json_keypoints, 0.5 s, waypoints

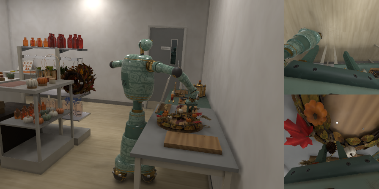R 306 -500 105, 7 26 -96, -96 27 1, 31. L 195 500 324, 0 0 -100, 83 55 0, 80. Base. Camera -1072 -1949 683, 49 85 -22, 87 -49 4
{"right": {"points": [297.7, -531.0, 220.5, 330.3, -507.1, 104.6, 281.0, -493.4, 104.9]}, "left": {"points": [195.4, 500.3, 444.1, 237.1, 527.6, 324.0, 153.8, 472.4, 324.1]}, "base": [0.0, 0.0, 0.000]}

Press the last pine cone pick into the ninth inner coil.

{"right": {"points": [298.1, -531.1, 206.6, 326.1, -506.0, 90.8, 286.2, -494.9, 91.0]}, "left": {"points": [195.5, 500.4, 444.0, 237.1, 527.7, 323.9, 153.8, 472.5, 324.1]}}
